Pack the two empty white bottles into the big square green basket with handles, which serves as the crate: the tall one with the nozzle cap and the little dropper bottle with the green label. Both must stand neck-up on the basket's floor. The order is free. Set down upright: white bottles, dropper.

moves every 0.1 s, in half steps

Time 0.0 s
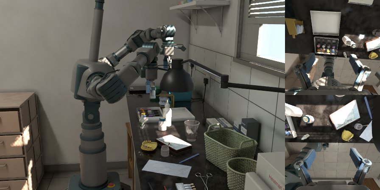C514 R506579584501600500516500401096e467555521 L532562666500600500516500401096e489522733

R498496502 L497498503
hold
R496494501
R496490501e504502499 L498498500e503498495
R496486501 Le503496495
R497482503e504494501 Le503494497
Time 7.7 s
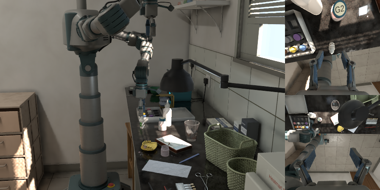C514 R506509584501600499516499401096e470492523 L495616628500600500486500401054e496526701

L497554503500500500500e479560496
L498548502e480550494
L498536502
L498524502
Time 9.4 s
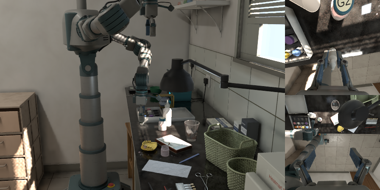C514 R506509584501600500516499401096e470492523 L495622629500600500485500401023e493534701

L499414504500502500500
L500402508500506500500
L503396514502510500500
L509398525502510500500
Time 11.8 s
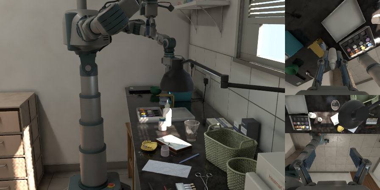C514 R506509584501600499516499401096e469492523 L537582708500600500448500415023e485504764

hold
hold
L497498503
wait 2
L496498501
hold
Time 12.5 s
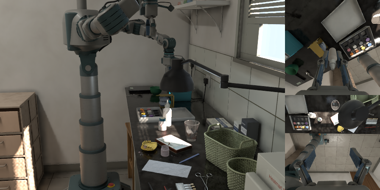C514 R506509584501600500516499401096e469492523 L537582707500600500448500415023e485504764

L497498503
hold
B500496500
B499485500
B497470501
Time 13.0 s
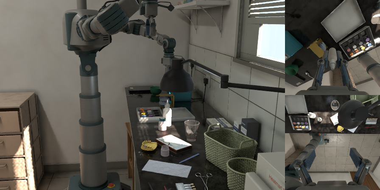C514 R506509584501600499516499401096e469492520 L537583707500600500448500415023e485504762

B495456501
B495446501
B495442501
B495444501
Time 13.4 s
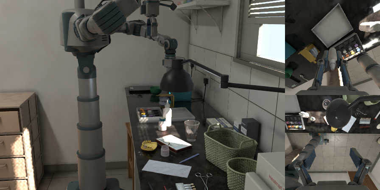C514 R507509561501600499516499401096e469493498 L538582685500600500448500414023e487504739

B495452500
R497494515500500500500 B496465500
B498480500
L494500528496500499500 B500493499
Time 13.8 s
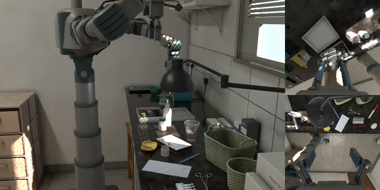C514 R509511540501600501516501401096e473492483 L539582665499600502448502414023e487504724

B504496495
B508488488
B513476481
B518465475
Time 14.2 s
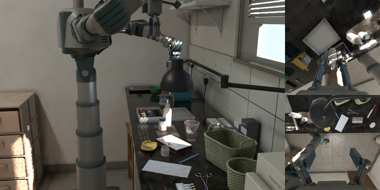C514 R509508543501600498513498401096e473491478 L543583664500600498446499416023e494504719

B522456469
L503494467 B525449463
B527446458
B529444455
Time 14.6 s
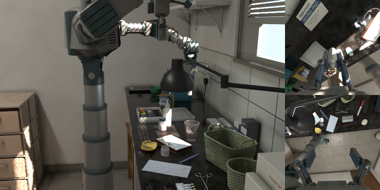C514 R514509514501600500504500400096e467493452 L559583632500600500438500421023e519504688

B530443453
B531442452
B531442452
B531442453
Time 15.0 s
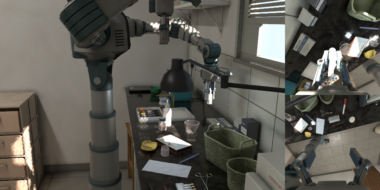C514 R514509473501600500488500401096e462492424 L578583584500600500426500432023e544504652

B530442454
B528446457
B525451462
B522457466
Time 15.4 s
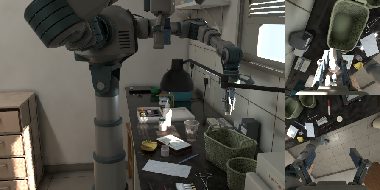C514 R510510440501600500475500403096e452492399 L588583541500600501418500442023e563504614

B519465472
B515474478
B510483486
B504492493
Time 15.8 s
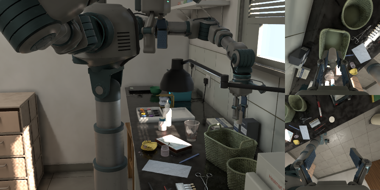C514 R506510422501600500469501405096e447491387 L590583518500600501415501448023e571504595

hold
hold
hold
hold
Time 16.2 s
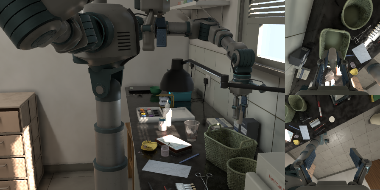C514 R506509425501600499469499405096e447491386 L590582520500600500414500448023e571504595

hold
hold
hold
hold
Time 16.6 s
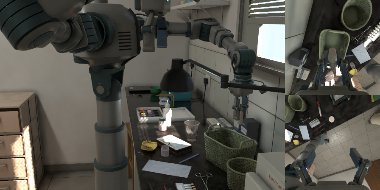C514 R506509423501600500468500405096e445492386 L590583519500600500414500448023e571504593

hold
R499496506 L499502504
L493518508
L488540509
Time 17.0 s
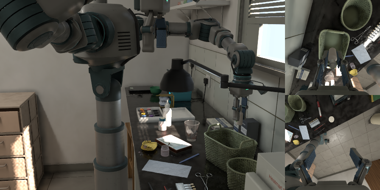C514 R506509423501600500468500405096e445492386 L590584519500600500414500448023e571505593

L487560507
L489576506
L493584504498502500500
L497586503
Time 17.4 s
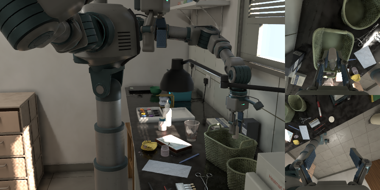C514 R506509423501600500468500405096e445492386 L588600520499600500414500449023e570514591

L498586502
L498584502
L498574502
L498562502
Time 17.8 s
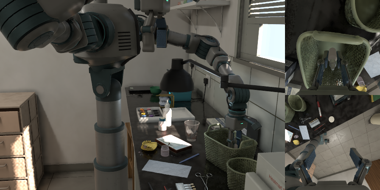C514 R506509423501600500468500405096e445492386 L588619520499600500414499449023e569525587

L498546502
L498532502
L498522502
L498514502
